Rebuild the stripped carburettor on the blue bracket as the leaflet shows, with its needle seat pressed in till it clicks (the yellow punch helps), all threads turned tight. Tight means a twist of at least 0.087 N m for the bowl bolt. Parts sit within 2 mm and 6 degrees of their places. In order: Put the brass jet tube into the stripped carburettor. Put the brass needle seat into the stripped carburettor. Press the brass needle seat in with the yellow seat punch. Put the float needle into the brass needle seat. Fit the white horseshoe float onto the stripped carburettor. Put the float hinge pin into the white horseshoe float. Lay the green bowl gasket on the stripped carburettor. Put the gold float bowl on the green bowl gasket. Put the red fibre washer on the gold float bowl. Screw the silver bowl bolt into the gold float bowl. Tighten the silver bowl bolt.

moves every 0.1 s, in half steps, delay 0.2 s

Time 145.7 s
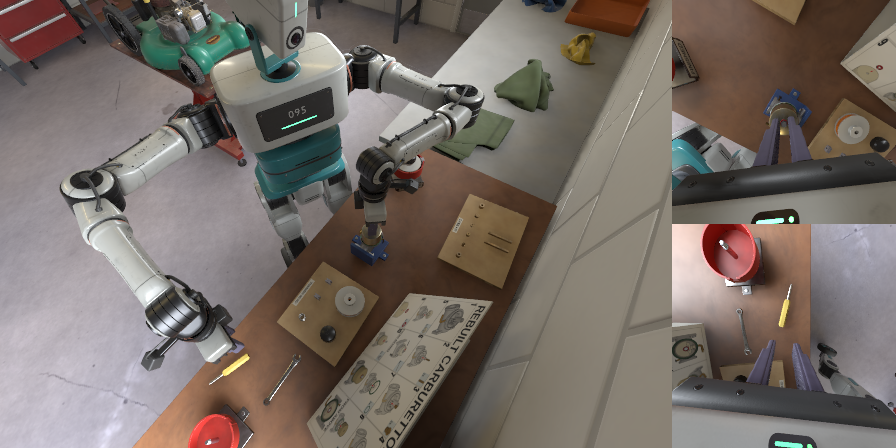C560 R432682281500600500433500574031e379608334 L515686356500600500506500400016e570626406

hold
hold
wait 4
L498500501500546500500
L498500501500590500500
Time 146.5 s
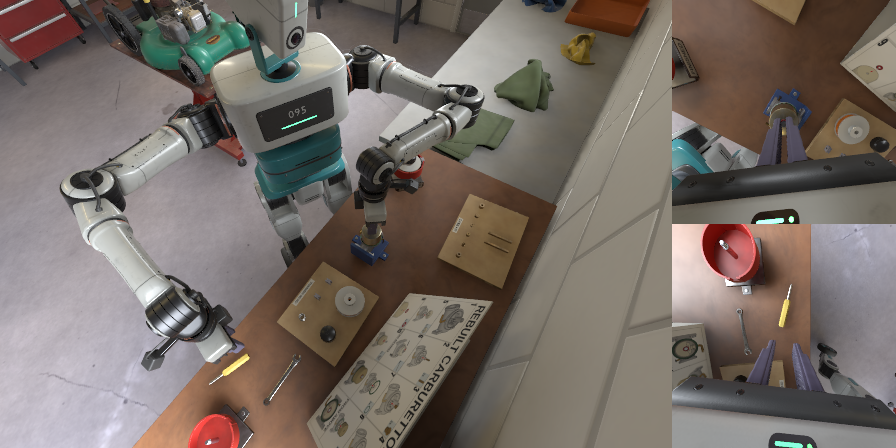C560 R432682281500600500433500574031e379608334 L515686356500600500506500400009e570626406

L498500501500604500500
L500500500500604500500
L500500500500604500500
L500500500500604500500e500500500
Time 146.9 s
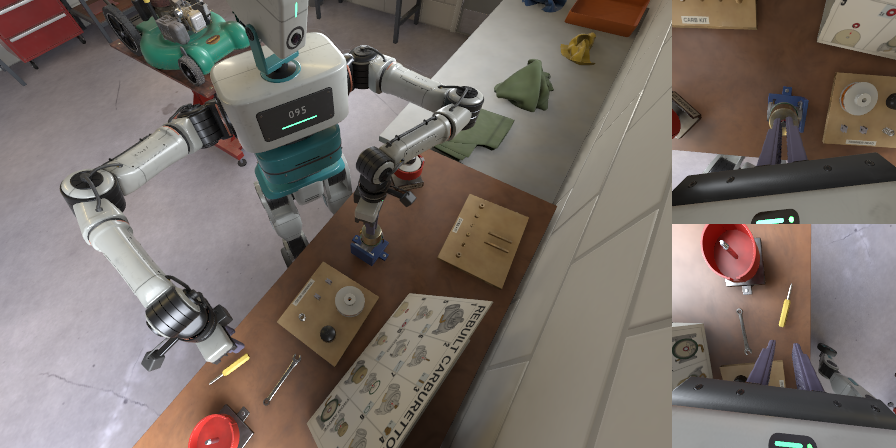C560 R432682281500600500433500574031e379608334 L515686356500600500454500411009e570627406

L498500501500606500500
L498500501500606500500
L498500501500604500500
L500500500500604500500e501496502
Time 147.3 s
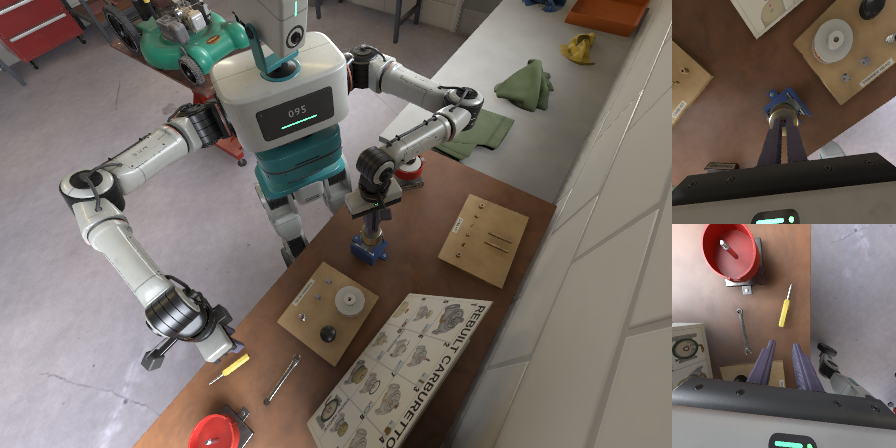C560 R432682281500600500433500574031e379607334 L515686356500600500404500472009e570628406

L500500500500604500500
L500500500500604500500
L500500500500606500500
L500500500499606498500
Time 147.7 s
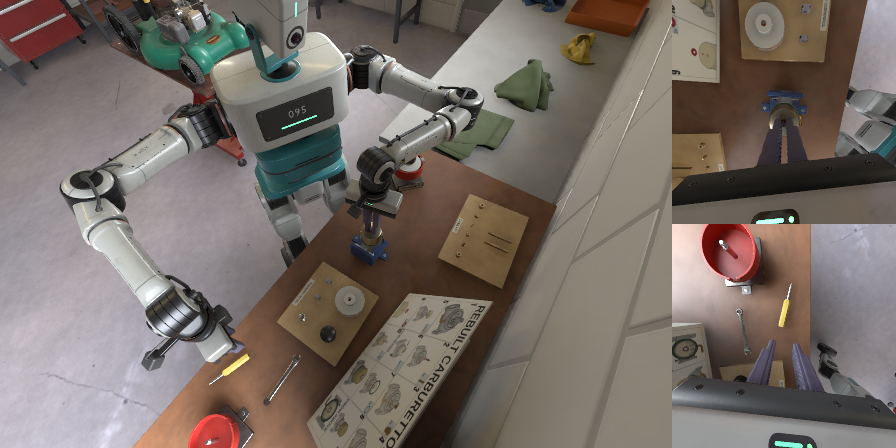C560 R432682281500600500433500574031e379608334 L515686356500600500413500549009e570628407

L500500500499604498500
L500500500500604500500e497494499
L500498500500604500500
L500498500500604500500
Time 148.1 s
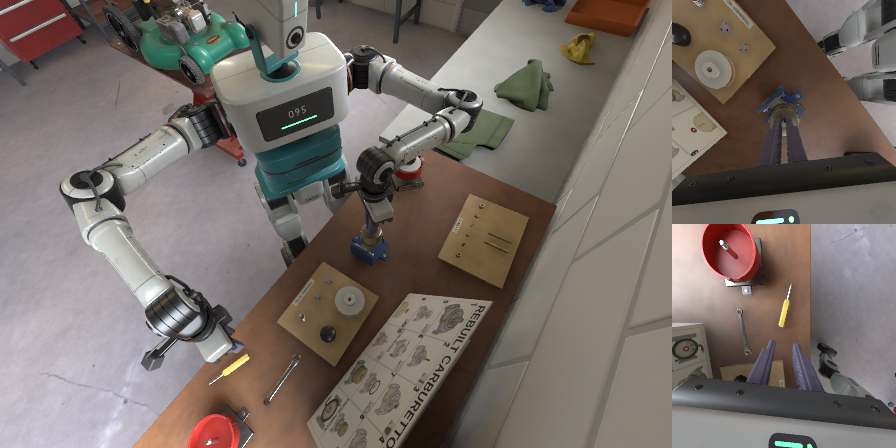C560 R432682281500600500433500574031e379608334 L515686356500600500475500597009e570629406

L500498500500606500500
L500498500500606500500
L500498500499604498500e500498500
L500498500499604498500
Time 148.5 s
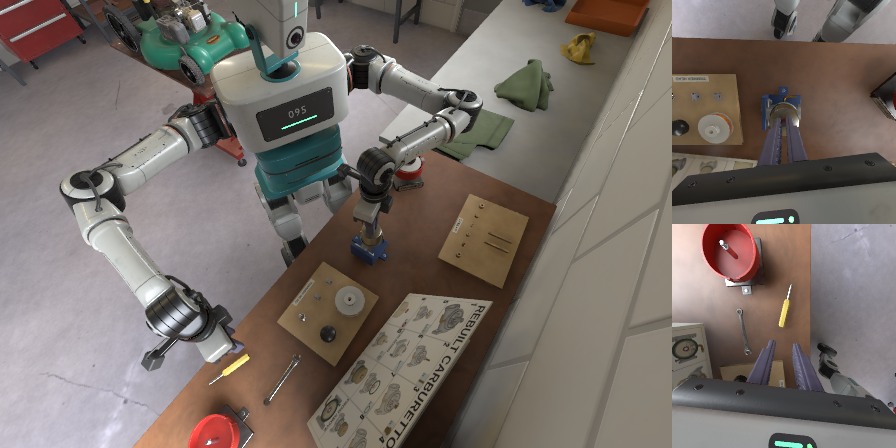C560 R432682281500600500433500574031e379608334 L515686356500600500553500585009e570629406

L500498500500604500500
L500498500500604500500
L500498500500606500500e503496501
L500498500500598500507
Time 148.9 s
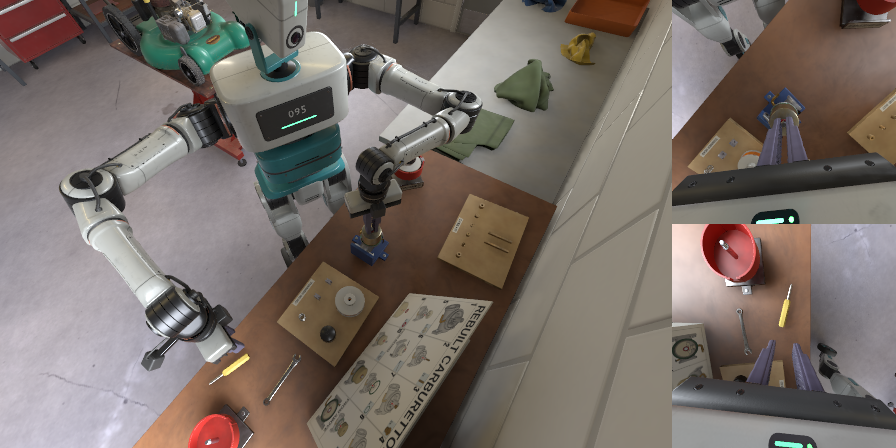C560 R432682281500600500433500574031e379607334 L515686356500600500598500521009e570630406

L500498500500560500500
hold
hold
L500498500500500500500
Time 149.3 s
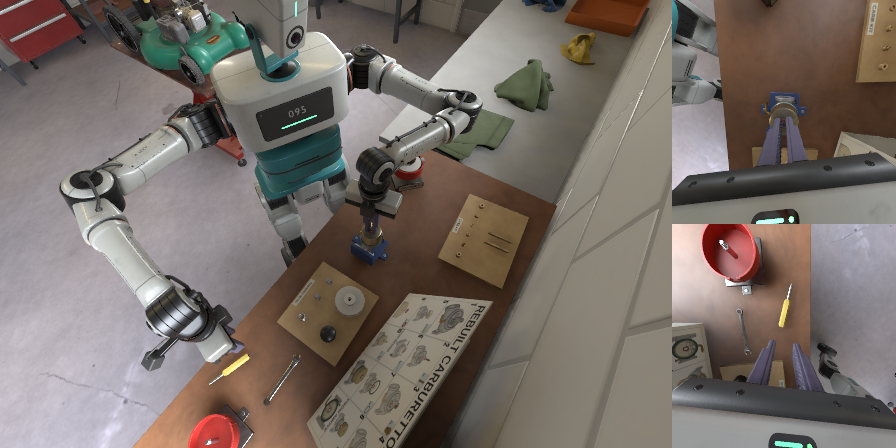C560 R432682281500600500433500574031e379607334 L515686356500600500590500456009e570629406

hold
hold
hold
hold
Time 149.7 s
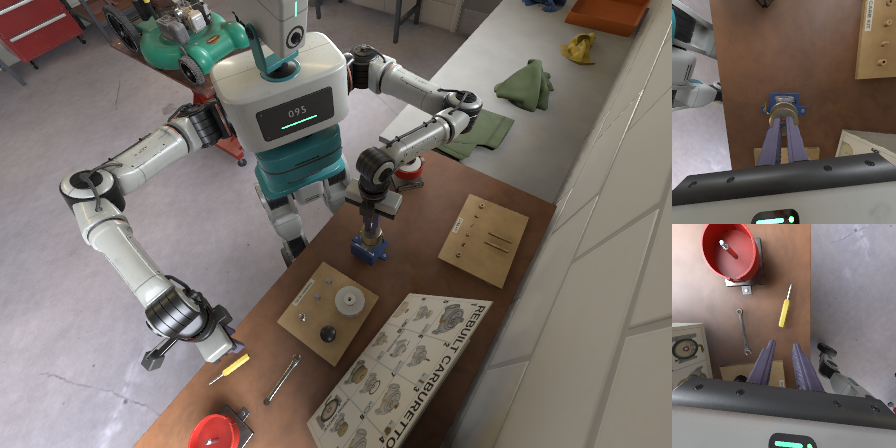C560 R432682281500600500433500574031e379607334 L515686356500600500589500455016e570629406

hold
L498500501500456500500
L498500501500410500500
L500502500500396500500e503496501
L500502500501396502500
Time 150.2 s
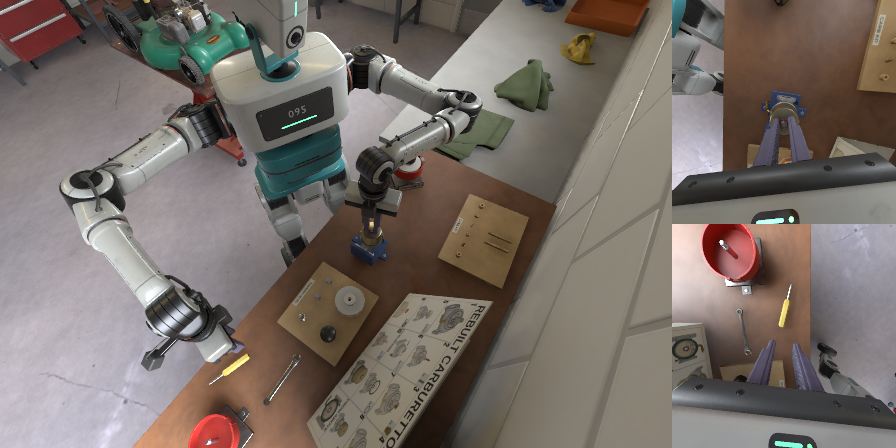C560 R432682281500600500433500574031e379607334 L515686356500600500597500477016e570629406

L500500500500396500500
L500500500500394500500
L500500500500394500500
L500500500500396500500e503494501
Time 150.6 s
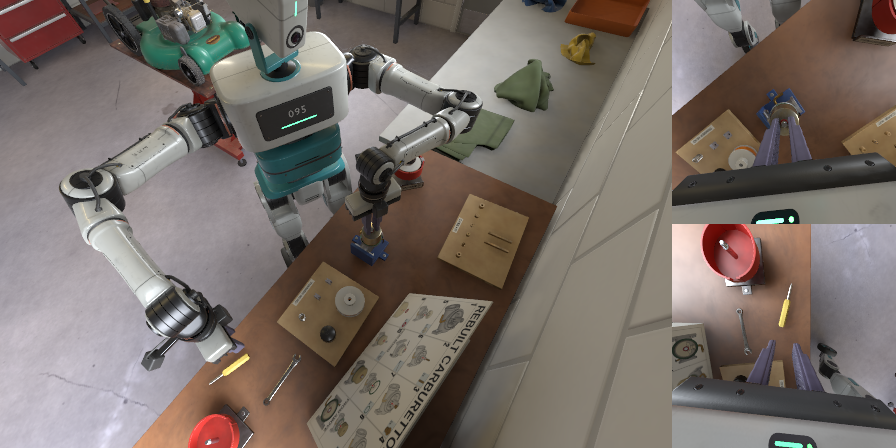C560 R432682281500600500433500574031e379607334 L515686356500600500584500554016e570629406

L500500500500396500500
L500500500500396500500
L500500500500396500500
Re500502500 L500498500500394500500e500494500
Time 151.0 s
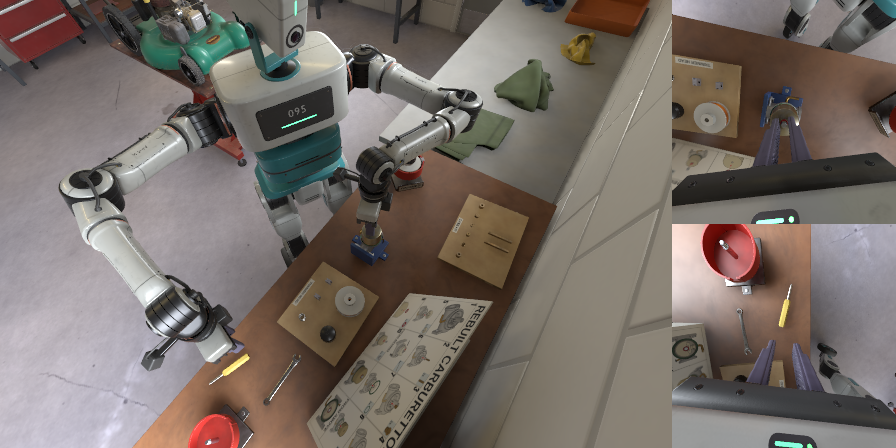C560 R432682281500600500433500574031e379607334 L515686356500600500519500598016e570629406

L500500500500394500500
L500500500500396500500
L500500500500396500500
L500500500500396500500e501492502
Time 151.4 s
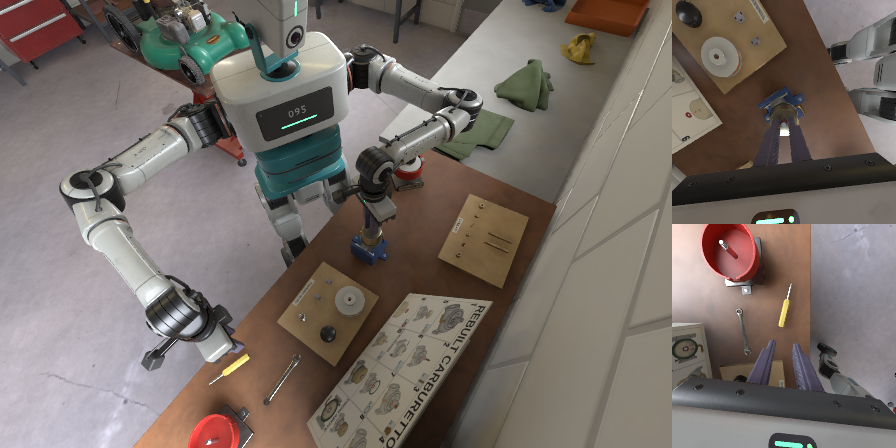C560 R432682281500600500433500574031e379607334 L515686356500600500442500581016e570628406

L500500500500396500500
L500498500501394502500
L500500500501394502500
L500502500500396500500
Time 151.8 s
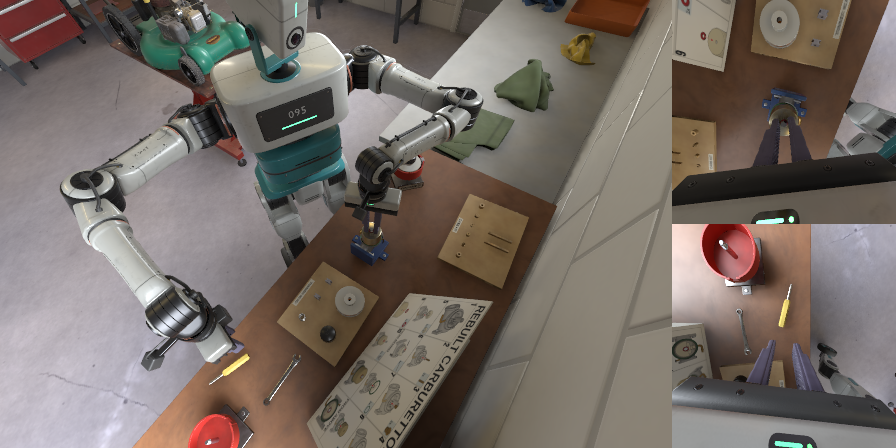C560 R432682281500600500433500574031e379608334 L515686356501600500401501515016e570627406

L500500500500396500500e500496500
L500500500500396500500
L500500500500396500500
L500500500500396500500e501492502
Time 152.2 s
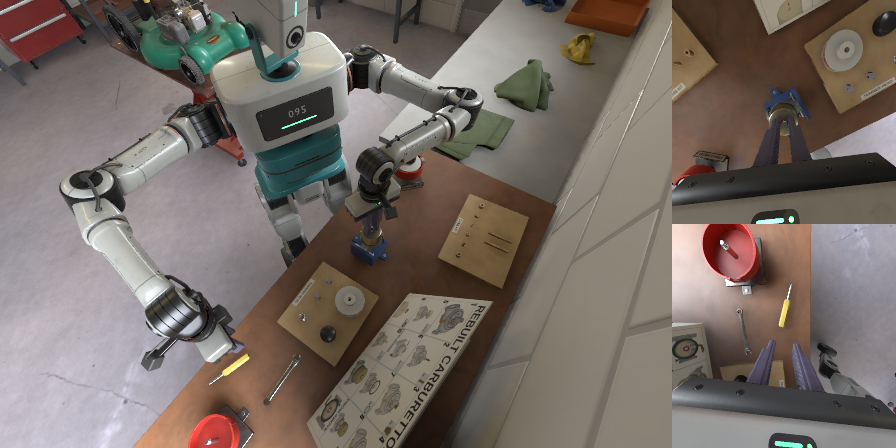C560 R432682281500600500433500574031e379607334 L515686356500600500421500439016e570627406

L500500500500394500500
L500500500498402501500
L500500500498440501500
L501500502500480500500
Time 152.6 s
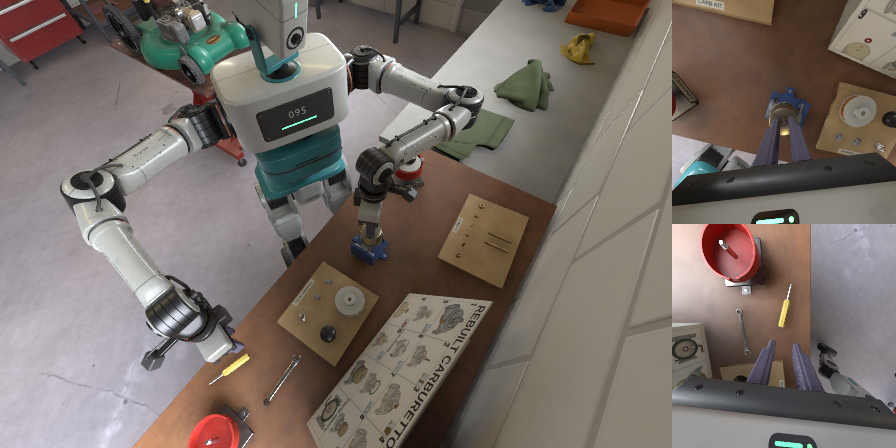C560 R432682281500600500433500574031e379608334 L515686356500600500489500401016e570626406

hold
L500500500500500500484
hold
hold
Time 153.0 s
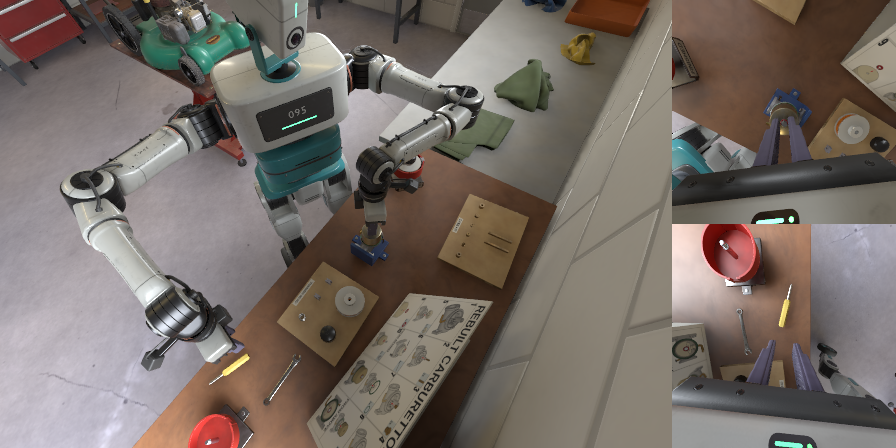C560 R432682281500600500433500574031e379608334 L515686356500600500506500400016e570626407

hold
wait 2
L500500500500546500500
L500500500500592500500
L500500500500606500500e500498500
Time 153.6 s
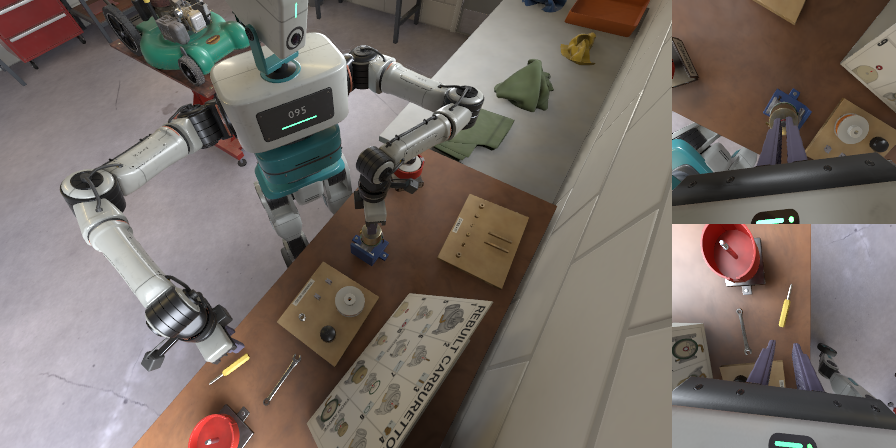C560 R432682281500600500433500574031e379608334 L515686356500600500506500400009e570626407

L500500500500608500500
L500500500500608500500
L500500500500608500500
L500500500499608498500
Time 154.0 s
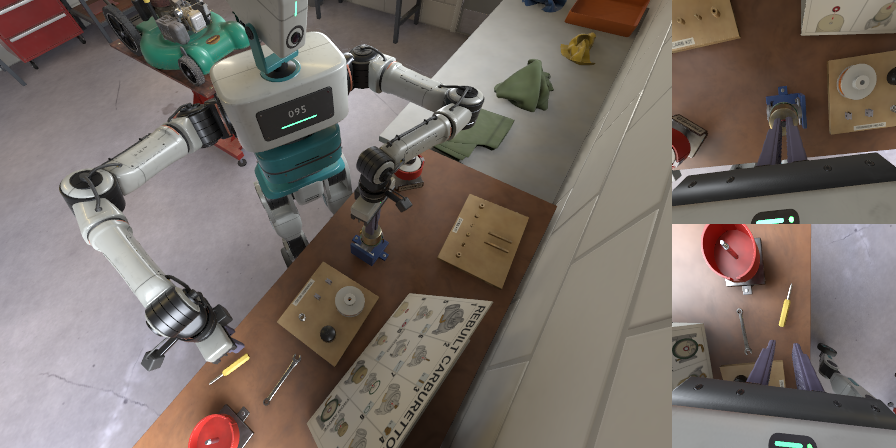C560 R432682281500600500433500574031e379607334 L515686356500600500436500423009e570627407

L500500500499606498500
L500500500500606500500e500498500
L500500500500608500500
L500500500500608500500
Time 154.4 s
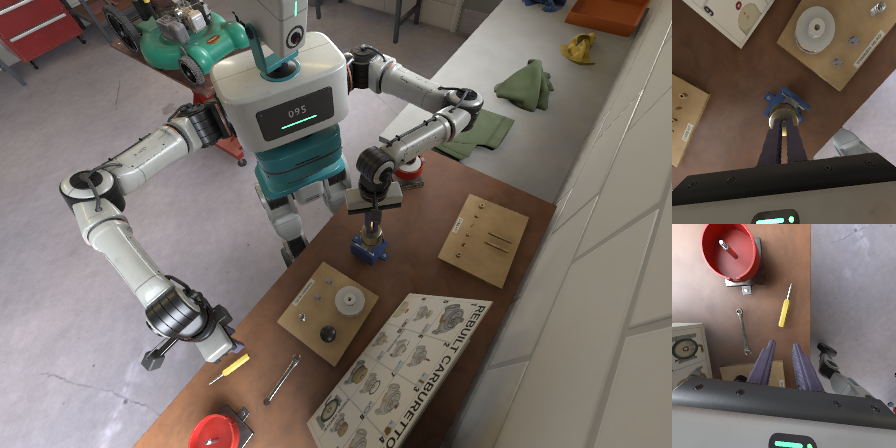C560 R432682281500600500433500574031e379607334 L515686356500600500400500495009e570628406

L500500500499608498500
L500498500499608498500
L500498500500608500500e499496498
L498498501500608500500
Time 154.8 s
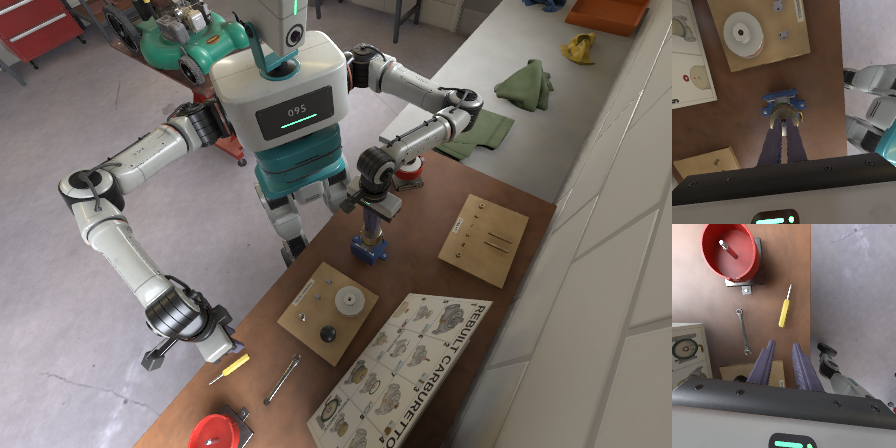C560 R432682281500600500433500574031e379607334 L515686356500600500429500570009e570629407

L498498501500606500500
L498498501500606500500
L498498501500608500500
L498498501499608498500e499498498
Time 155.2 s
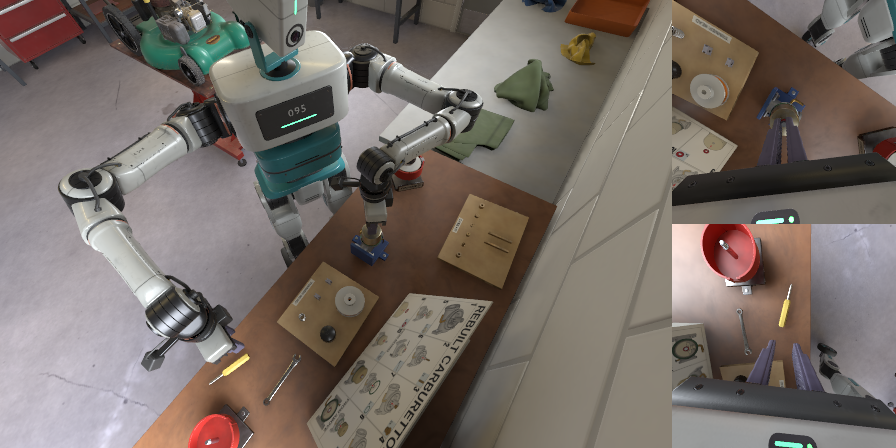C560 R432682281500600500433500574031e379607334 L515686356500600500503500600009e570629406

L500498500499606498500
L500498500500594500500
L500498500500580500500
L500500500500574500500
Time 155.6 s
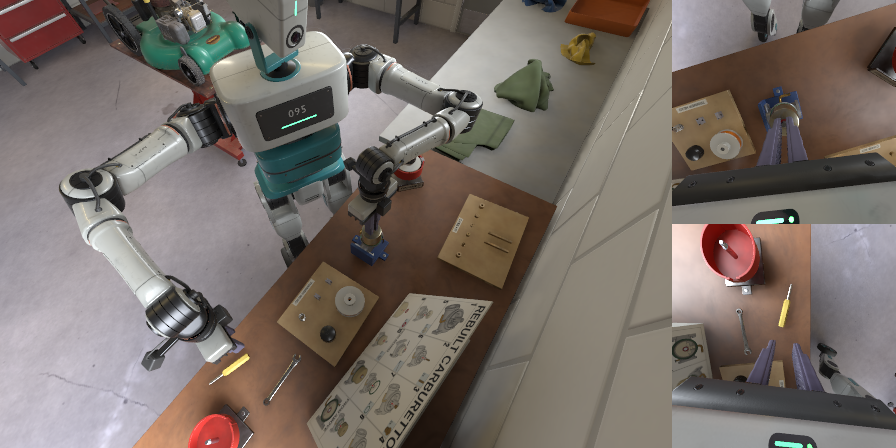C560 R432682281500600500433500574031e379607334 L515686356500600500575500566010e570629406

L500500500500574500500e504496502
L500500500500574500500
L500500500500572500500
L500500500500572500500
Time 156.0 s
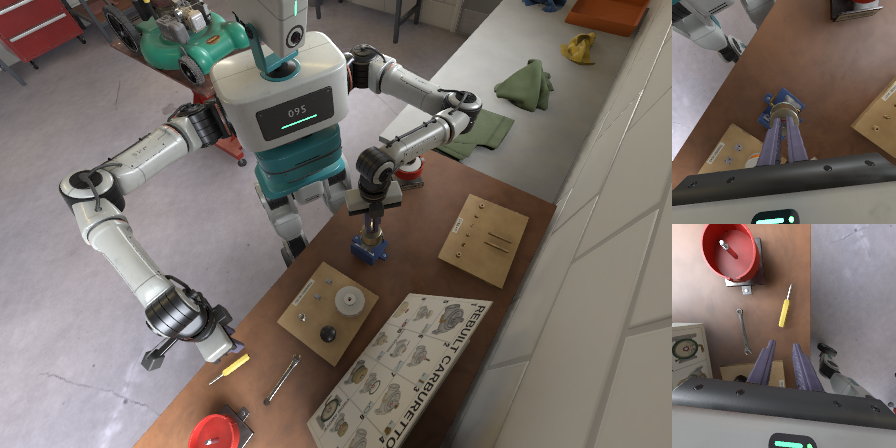C560 R432682281500600500433500574031e379607334 L515686356500600500599500513010e570629406

L500500500500568500500
L500500500500542500500
L500500500500516500500
hold
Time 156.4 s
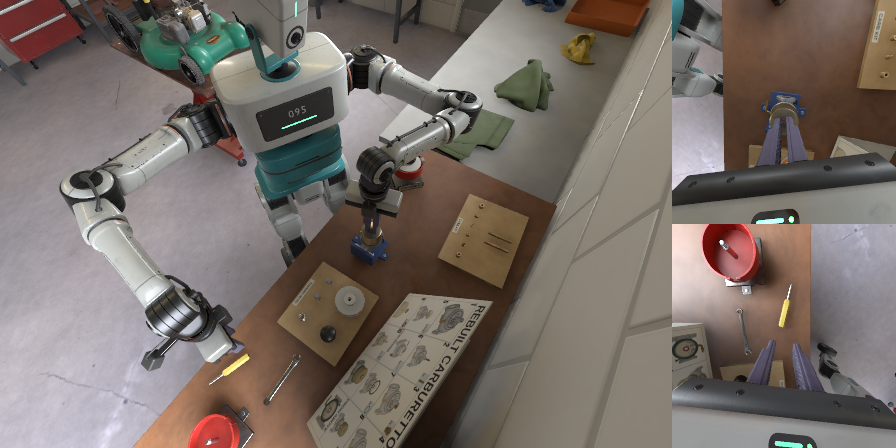C560 R432682281500600500433500574031e379608334 L515686356500600500592500460010e570630406

hold
L500500500500500500510
hold
hold
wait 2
